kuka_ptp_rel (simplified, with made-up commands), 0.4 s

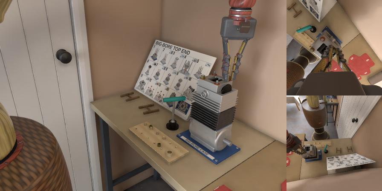R joints 23 36 18 62 0 63 -55, 707 -286 283, 0 0 -100, 52 -85 0, 12. Torso joints 265. Base. Camera -58 -507 562, 71 55 -44, 61 -79 0

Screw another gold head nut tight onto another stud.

PTP_REL {A1 -0.02, A2 -0.31, A3 0.17, A4 0.31, A5 -0.02, A6 -0.18, A7 50.26}
GRIP(6.6)
